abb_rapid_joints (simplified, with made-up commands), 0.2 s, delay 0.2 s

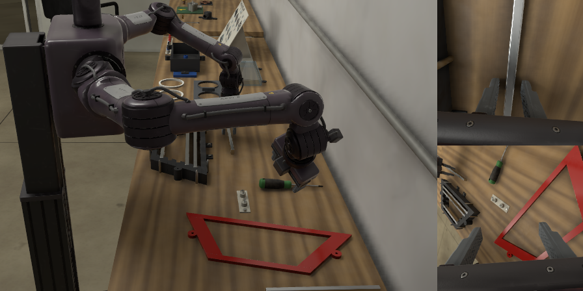R joints 119 75 -117 81 -79 48 80, 487 -379 253, 10 67 -73, 38 -71 -59, 80. L joints 93 49 -119 80 -63 7 24, 526 341 24, 0 0 -100, 99 -14 0, 30. Torso joints 780. Base. Camera 95 -1364 845, 20 87 -45, 98 -21 2
T_ROB_R: MoveAbsJ [119.0,75.0,-117.1,80.7,-79.1,48.2,80.2], v10, fine, tool0;
T_ROB_R: g_MoveTo 80.0;
T_ROB_L: MoveAbsJ [93.1,48.9,-119.3,79.6,-63.5,6.8,23.7], v10, fine, tool0;
T_ROB_L: g_MoveTo 30.3;
Set_torso [779.7];
Set_base [0.0,0.0,0.0];

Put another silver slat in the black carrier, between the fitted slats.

T_ROB_L: MoveAbsJ [93.3,49.0,-119.3,79.7,-63.7,6.7,23.8], v10, fine, tool0;
T_ROB_L: g_MoveTo 0.3;
Set_base [0.0,-0.1,0.0];
